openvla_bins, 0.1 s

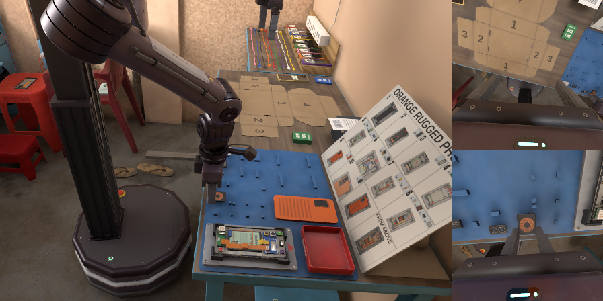R -37 111 826, -6 80 60, -3 60 -80, 33. L 131 -393 1025, -6 80 60, 16 60 -78, 110. Base. Camera 607, 6 -80 -60

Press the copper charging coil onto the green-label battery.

128 125 125 128 128 128 63 128 128 128 128 128 128 255 128 128 128
